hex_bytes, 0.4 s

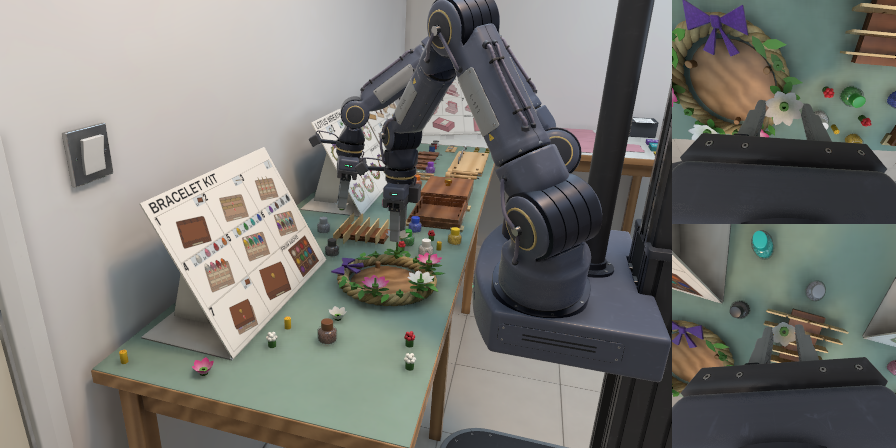R 13 440 1284, -14 99 -1, -1 0 100, 30. L 138 463 1134, 0 100 0, 34 0 94, 50. Base. Camera 549, 0 36 93, 100 1 0

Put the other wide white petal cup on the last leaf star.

800800800800800800BEA8038058728008008008EB800800800
